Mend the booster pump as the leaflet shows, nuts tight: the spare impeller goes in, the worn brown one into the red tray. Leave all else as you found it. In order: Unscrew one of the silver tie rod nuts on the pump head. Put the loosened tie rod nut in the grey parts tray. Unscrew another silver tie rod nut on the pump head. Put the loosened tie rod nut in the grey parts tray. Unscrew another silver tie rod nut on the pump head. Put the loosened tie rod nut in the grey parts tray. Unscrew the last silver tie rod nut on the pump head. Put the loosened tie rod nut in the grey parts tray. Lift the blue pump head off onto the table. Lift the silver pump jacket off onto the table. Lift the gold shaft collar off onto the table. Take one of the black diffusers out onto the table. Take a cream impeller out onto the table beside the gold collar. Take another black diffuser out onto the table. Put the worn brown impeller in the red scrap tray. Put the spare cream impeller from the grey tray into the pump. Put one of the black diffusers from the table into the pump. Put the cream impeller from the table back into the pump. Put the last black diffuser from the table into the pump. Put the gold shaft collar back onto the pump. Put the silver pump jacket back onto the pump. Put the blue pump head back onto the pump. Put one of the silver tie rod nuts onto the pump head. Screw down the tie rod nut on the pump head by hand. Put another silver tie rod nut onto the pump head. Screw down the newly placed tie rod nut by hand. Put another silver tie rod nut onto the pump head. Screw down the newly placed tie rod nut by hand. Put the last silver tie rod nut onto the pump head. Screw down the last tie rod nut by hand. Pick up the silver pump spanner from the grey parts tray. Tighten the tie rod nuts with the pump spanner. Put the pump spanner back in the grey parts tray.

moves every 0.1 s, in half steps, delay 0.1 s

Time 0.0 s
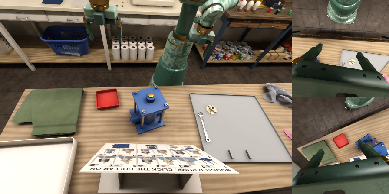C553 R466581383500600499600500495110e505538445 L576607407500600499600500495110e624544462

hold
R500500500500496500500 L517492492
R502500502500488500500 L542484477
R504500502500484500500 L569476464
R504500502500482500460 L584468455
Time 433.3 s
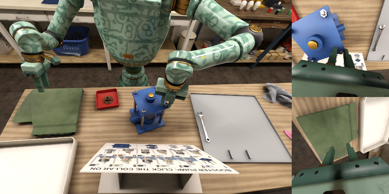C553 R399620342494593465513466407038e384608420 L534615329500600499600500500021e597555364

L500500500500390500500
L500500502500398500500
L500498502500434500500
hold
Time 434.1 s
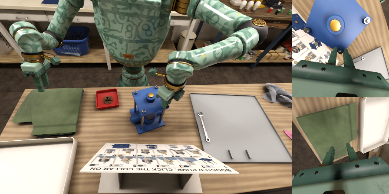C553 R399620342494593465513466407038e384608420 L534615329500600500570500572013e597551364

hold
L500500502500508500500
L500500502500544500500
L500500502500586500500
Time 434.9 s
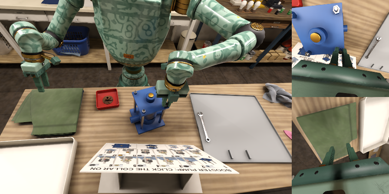C553 R400620342494593465513466407038e384608420 L535615329500600500599500488012e597556365

L498500500500610500500
L498500500500610500500
L498500500500610502500
L498500500500610500500
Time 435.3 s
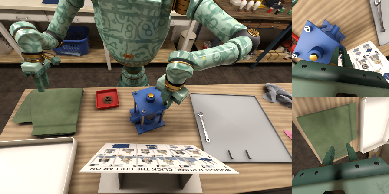C553 R400620342494593465513466407038e384608420 L535615329500600499560499420012e597560365

L498500500500610500500
L498500500502610502500
L498500500500610502500
L498500502500610502500
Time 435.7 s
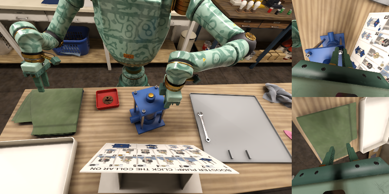C553 R400620342494593465513466407038e384608420 L535615329500600500484500401012e597564366

L498500502500610500500
L498500502500610500500
L498502502500610502500
L498502502500610502500e494528505
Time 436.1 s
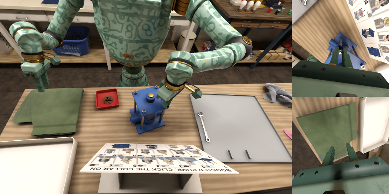C553 R400620342494593465513466407038e384608420 L535615329500600499418500443012e596568366

L498502502502610500500
L498502502502610500500
L498502502500610502500
L498502502500610502500e493530507
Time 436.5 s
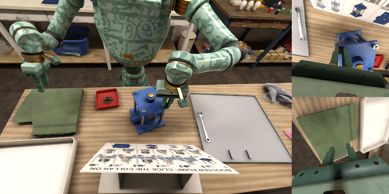C553 R400620342494593465513466407038e384608420 L535616329500600500402500519012e595573367

L498502502500610502500
L500502502500610502500
L500502502500610500500
L500502502500602500500e487528506
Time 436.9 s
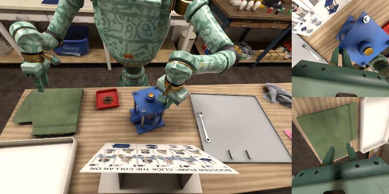C553 R399620342494593465513466407038e384608420 L534616329500600499446501584012e593578368

L500502502500566500500
hold
hold
hold
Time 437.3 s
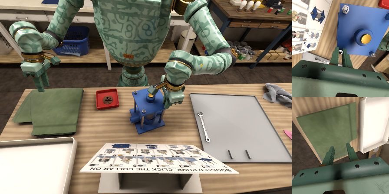C553 R399620342494593465513466407038e384608420 L534616329500600499473501596012e592580369

L500502500500500500514
L500502500500500500509
hold
hold
L500498502500474500500
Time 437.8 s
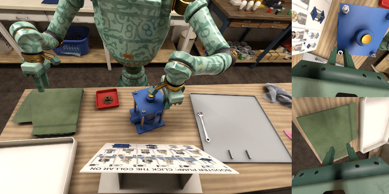C553 R400620342494593465513466407038e384608420 L534616328500600499473501596021e592581369

L500498502500432500500
L500498502500402500500
L500498500500392500500
L500498500500390500500e510480497
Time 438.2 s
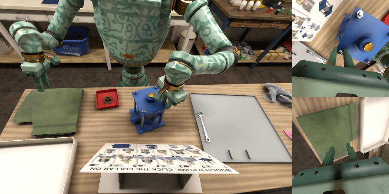C553 R400620342494593465513466407038e384608420 L534616329500600500429500571021e594576368

L500498502500390500500
L500500502500390500500
L500498500500390500500
L500498500500390500500
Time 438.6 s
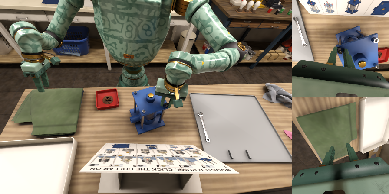C553 R399620342494593465513466407038e384608420 L534616329500600500400500498021e595571367

L500498502500390498500
L500500502500390498500
L500500500500390500500e504486498
L500498500500390500500
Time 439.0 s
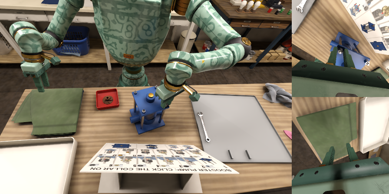C553 R399620342494593465513466407038e384608420 L534616329500600500432500426021e596567366

L502498502500390500500
L500498502500390500500
L500498502500390500500
L500498500500390500500
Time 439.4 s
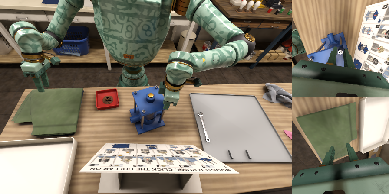C553 R400620342494593465513466407038e383609420 L534616329500600500506500400021e597562365

L500500500500390500500
L500500502500390500500
L500498502500390500500
L500498502500390500500
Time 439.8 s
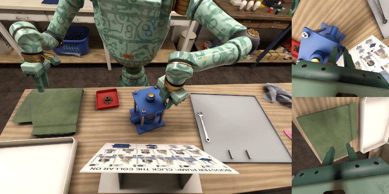C553 R399620342494593465513466407038e383609420 L534616329500600499576500435021e597558365

L500498500500390500500
L500498500500390500500
L500500500500390500500
L500500502500390500500
